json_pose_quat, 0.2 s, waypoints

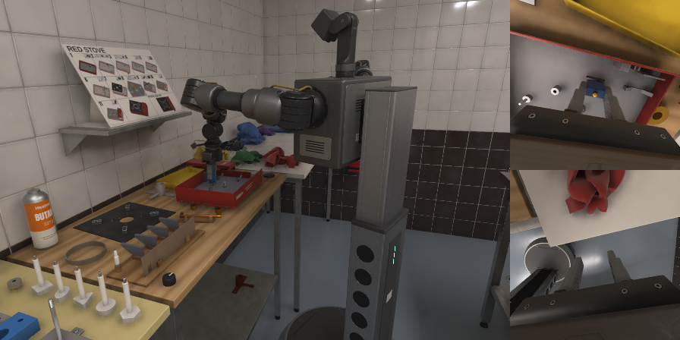R 403 -382 132, 16 -6 -99, 39 -91 12, 45. L 597 163 59, 8 4 -100, 40 -92 0, 31. Camera -502 1033 513, 66 -69 -30, -73 -68 -2
{"right": {"position": [0.403, -0.382, 0.132], "rotation": [0.046, 0.976, 0.202, 0.072], "gripper": 0.045}, "left": {"position": [0.597, 0.163, 0.059], "rotation": [0.011, -0.978, -0.204, -0.044], "gripper": 0.031}}

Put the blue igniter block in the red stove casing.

{"left": {"position": [0.596, 0.162, 0.053], "gripper": 0.000}}
